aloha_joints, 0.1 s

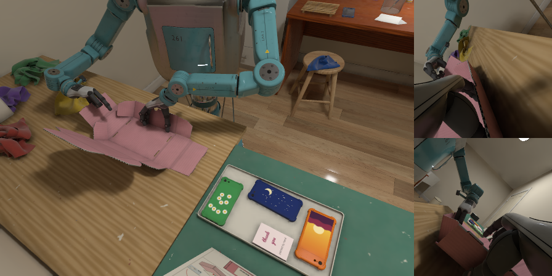R joints 4 44 9 98 117 -76 -79, 406 -282 75, 18 58 -80, 23 76 61, 51, tips 15 3 125, 15 94 126, 6 43 74. L joints 68 18 -88 105 54 -48 -21, 396 -85 16, 31 -9 -95, 22 98 -2, 85, tips 11 3 124, 17 -96 125, 4 -96 125. Torso joints 271. Base. Camera 979 289 664, -63 -19 -75, -22 97 -6
[1.192, 0.317, -1.543, 1.826, 0.948, -0.834, -0.358, 0.88, 0.011, 0.003, 0.124, 0.017, -0.096, 0.125, 0.004, -0.096, 0.125, 0.061, 0.770, 0.161, 1.712, 2.037, -1.332, -1.375, 0.53, 0.015, 0.003, 0.125, 0.015, 0.094, 0.126, 0.006, 0.043, 0.074, 0.271, 0.000, 0.000, 0.000]

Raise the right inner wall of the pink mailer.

[1.181, 0.306, -1.564, 1.784, 0.955, -0.830, -0.381, 0.86, 0.015, 0.001, 0.125, 0.021, -0.095, 0.126, 0.004, -0.096, 0.125, 0.084, 0.724, 0.113, 1.667, 2.004, -1.322, -1.419, 0.55, 0.015, 0.000, 0.125, 0.015, 0.094, 0.125, 0.006, 0.043, 0.074, 0.270, 0.000, 0.000, 0.000]
